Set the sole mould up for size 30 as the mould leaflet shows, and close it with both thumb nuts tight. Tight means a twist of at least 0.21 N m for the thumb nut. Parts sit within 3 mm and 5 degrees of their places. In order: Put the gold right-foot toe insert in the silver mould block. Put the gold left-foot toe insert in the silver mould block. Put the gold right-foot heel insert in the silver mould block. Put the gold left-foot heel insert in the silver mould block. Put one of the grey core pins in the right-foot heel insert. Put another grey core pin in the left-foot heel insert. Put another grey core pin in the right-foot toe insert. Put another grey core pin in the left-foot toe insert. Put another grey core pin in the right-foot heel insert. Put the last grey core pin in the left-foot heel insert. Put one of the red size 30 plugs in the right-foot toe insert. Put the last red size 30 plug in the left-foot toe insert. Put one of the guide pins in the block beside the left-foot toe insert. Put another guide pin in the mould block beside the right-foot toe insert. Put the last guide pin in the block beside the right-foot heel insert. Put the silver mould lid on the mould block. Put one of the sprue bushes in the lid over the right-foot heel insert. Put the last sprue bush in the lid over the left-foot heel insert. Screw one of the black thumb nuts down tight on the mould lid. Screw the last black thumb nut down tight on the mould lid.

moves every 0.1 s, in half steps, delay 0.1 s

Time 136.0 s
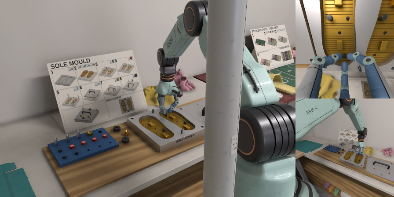C527 R525647522502600501400502491017t500483646i515508646m486508646e544535455

R447476453
R427484438
R421492432
R421498432498500501500
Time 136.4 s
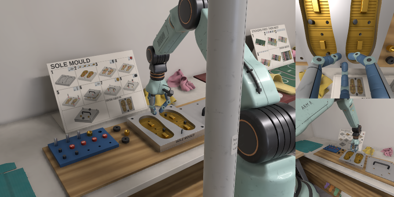C527 R512642511502600501400503491020t500482646i516509646m484509647e539528448

R421500432
R420500430499500503500
R420498430
R420500430
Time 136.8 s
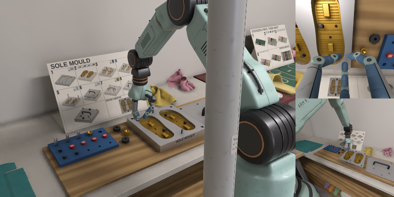C527 R495642496502600501400502491020t500482646i516509646m484509647e531525441

R420500430
R420500430
R421500432499500503500
R420500430
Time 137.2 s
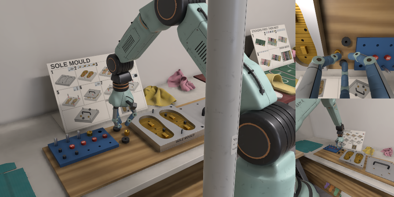C527 R478642481501600501400501491020t500482646i516509646m484509647e523523434

R420500430
R421500432
R420502430499498503500
R420504430
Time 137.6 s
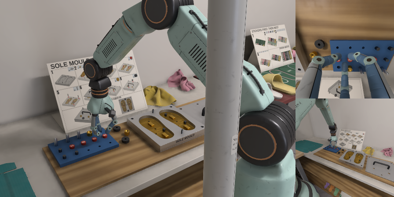C527 R460642466501600501400501491020t500482646i516509646m484509647e515525427

R423508433
R429512437
R448520455
R469522474
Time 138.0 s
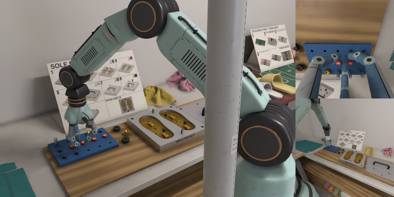C527 R444644452500600501401500490020t500482646i516509646m484509647e506528420

R487514490
R497504497
R500500500501500502500
hold
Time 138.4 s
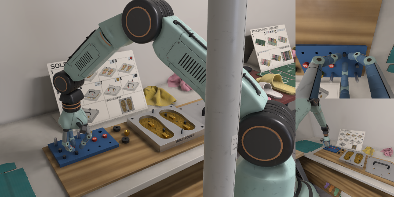C527 R442647449500600500401500490020t500482646i516509646m484509647e503531419

hold
R502512499
R502524499500502500500
R501526502
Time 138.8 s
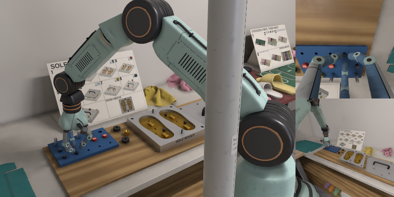C527 R442648449499600501400499490020t500482646i516509646m484509647e503531419

R499520503t500504500i496498500m504497500
R500512500
Rt500504500i496498500m505497500
R500502500t500504500i496498500m505497499
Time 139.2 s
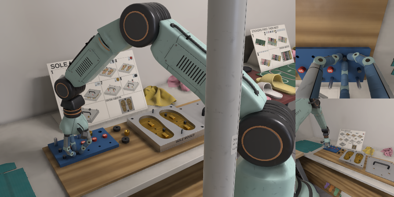C527 R442652450499600501400499491013t500485646i513507646m487507647e502534420

Rt500504500i496498500m505497499
Rt500502500i496497500m503499500
Rt500502499i496498498m504498498
R500500500t500505497i492495495m508496495
R500496500t500508496i489494493m511493493
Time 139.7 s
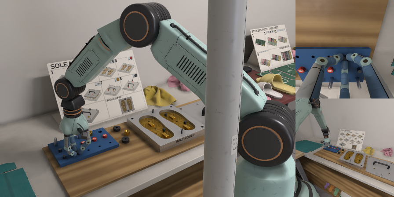C527 R442652450499600501400499491009t500487647i511506647m490506647e502534420

R500488500t500508496m510494494
R500480500
R503474501i491494494
R514470512
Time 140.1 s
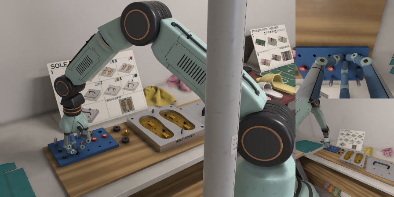C527 R442650450499600501400499491007t500488646i510506646m491505646e503533420

R530468529
R551476548
R569484564
R576492570
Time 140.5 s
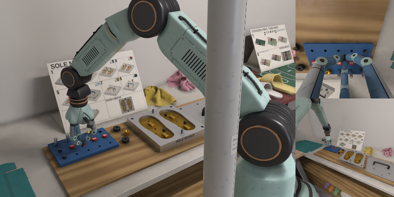C527 R448644456499600501400499491007t500488646i510506646m491505646e508528421

R579496573
R577498572
R578500571
R578500571
